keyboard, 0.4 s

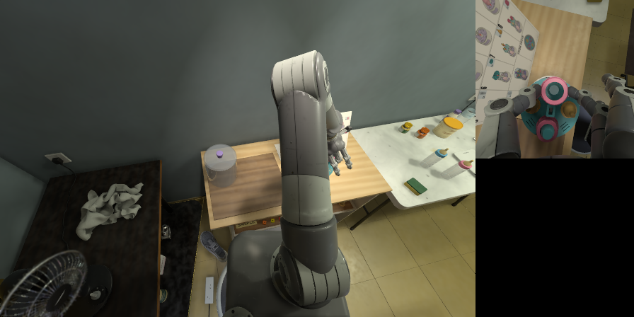R 460 768 561, 43 90 11, 34 -4 -94, 46, tips 0 -36 176, 30 95 176, 0 33 177, -30 96 176. Camera 1034, 0 82 57, 100 0 0

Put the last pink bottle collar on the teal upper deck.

> f16 x15
